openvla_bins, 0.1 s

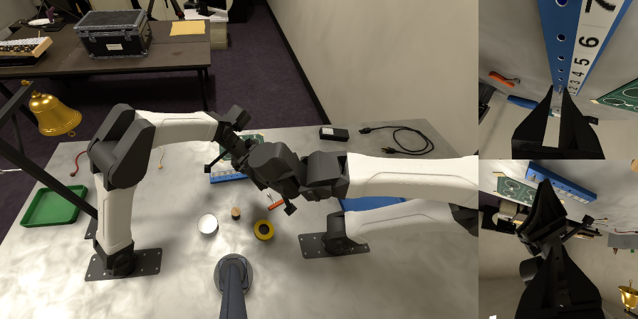R 40 31 581, -47 -25 84, -68 72 -17, 12. L 31 43 732, 63 54 56, 1 -73 69, 16. Camera 1437, 0 -60 -80

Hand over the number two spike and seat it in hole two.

128 128 130 129 131 127 39 128 125 126 130 129 127 71
